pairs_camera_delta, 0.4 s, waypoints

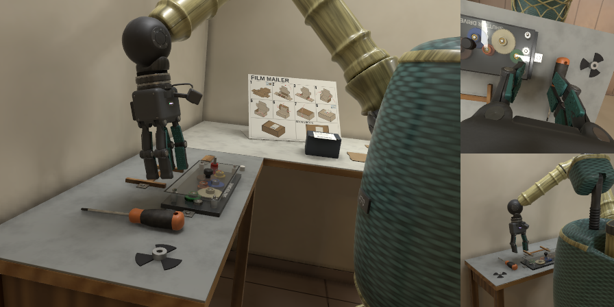R -122 23 657, 12 97 19, -30 22 -93, 54. Base. Camera 293, 9 -96 -25

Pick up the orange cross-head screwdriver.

position x=-7 y=+2 z=-9 rotation rx=+3.8 ry=-41.3 rz=-15.1
